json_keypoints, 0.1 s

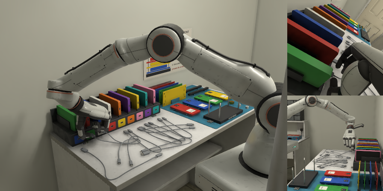R 654 310 31, 11 -2 -99, 13 -99 4, 18, tips 23 40 154, 24 97 156, 9 61 102, -14 57 87, -31 55 80. Base. Camera -317 684 572, 79 -51 -34, -55 -84 -2
{"arm": {"points": [640.1, 313.2, 150.3, 651.1, 329.3, 30.4, 656.2, 291.4, 31.9], "thumb": [23.2, 39.7, 154.3], "index": [23.8, 97.2, 155.9], "middle": [9.2, 61.4, 102.2], "ring": [-13.9, 57.3, 87.0], "little": [-30.6, 54.9, 79.8]}, "base": [0.0, 0.0, 0.000]}

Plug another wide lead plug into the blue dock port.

{"arm": {"points": [621.0, 316.8, 167.2, 631.8, 331.8, 47.2, 637.2, 296.4, 48.7], "thumb": [23.3, 40.5, 154.1], "index": [24.8, 93.2, 155.9], "middle": [9.3, 61.9, 104.6], "ring": [-14.0, 55.2, 91.0], "little": [-30.6, 55.9, 83.8]}, "base": [0.2, 0.1, 0.000]}
